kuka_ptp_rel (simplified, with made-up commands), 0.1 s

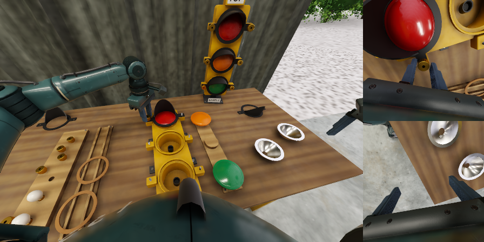R joints 136 95 -118 116 -85 108 -70, 321 -448 1026, 0 0 -100, 100 5 0, 110. L joints 86 37 -84 90 88 -94 126, 506 177 948, -1 0 -100, -96 28 1, 30. Torso joints 376. Base. Head 3 44. Camera 111 4 1308, 72 4 -69, 5 -100 0

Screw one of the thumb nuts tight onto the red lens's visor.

L: PTP_REL {A1 -0.04, A2 -0.07, A3 -0.02, A4 -0.14, A5 0.01, A6 -0.01, A7 0.11}
L: GRIP(0.0)
